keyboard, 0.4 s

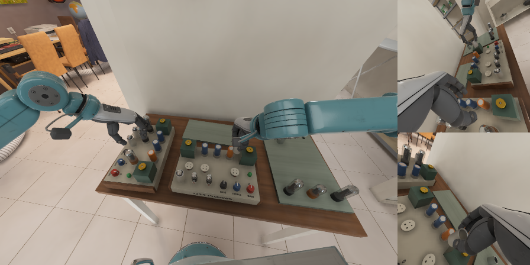R 137 366 295, 1 100 0, -11 0 99, 22, tips 16 28 124, 21 64 126, 4 66 125. L -216 337 293, -1 100 0, -85 0 -53, 45, tips 15 -17 124, 21 -77 125, 4 -77 125. Base. Head -6 47. Camera 551, 0 73 69, 100 0 0

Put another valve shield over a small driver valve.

R> a87 f10 s35 x15
